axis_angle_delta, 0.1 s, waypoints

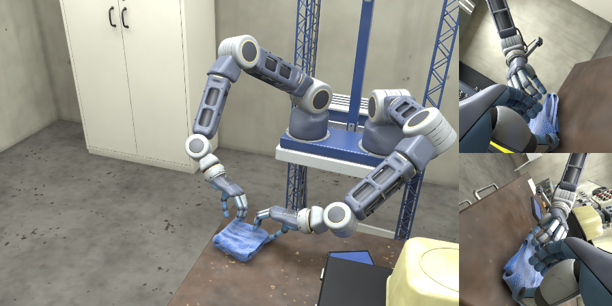R 748 -177 865, 29 18 -94, 12 97 22, 36, tips 12 15 105, 17 63 105, 3 64 105, -11 64 102. L 755 -78 851, 13 -57 -81, 7 82 -57, 36, tips 13 -15 104, 18 -63 105, 3 -64 105, -11 -64 102. Camera 1666 267 1618, -79 -39 -48, -44 90 -1

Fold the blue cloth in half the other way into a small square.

right position: -1.0 0.6 -0.5; rotation: -0.26 -0.93 -0.25 4.1; gripper: 3.7; thumb: 0.0 0.0 0.0; index: 0.0 0.0 0.0; middle: 0.1 -0.1 0.0; ring: -0.1 0.0 -0.1
left position: -0.1 -0.3 -0.5; rotation: -0.27 -0.93 -0.24 0.1; thumb: 0.0 0.0 0.0; middle: 0.0 0.0 0.0
